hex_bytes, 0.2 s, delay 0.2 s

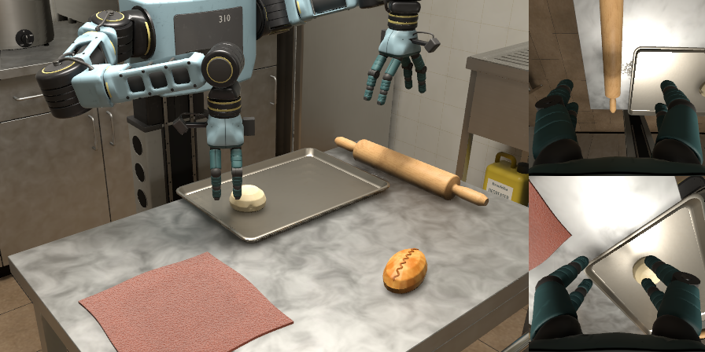R -69 491 1023, 0 100 0, -8 0 100, 73, tips 19 -45 131, 19 45 131, -19 45 131, -19 -45 131. L 282 388 1255, 0 100 0, -78 0 -62, 112, tips 19 66 131, 19 -66 131, -19 -66 131, -19 66 131. Camera 589, 0 43 90, 100 0 0

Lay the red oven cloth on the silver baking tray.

97B63681B7F37FB66157A800800800800800800800800800800800800800800800800800800000800800800800800800800800800800800800
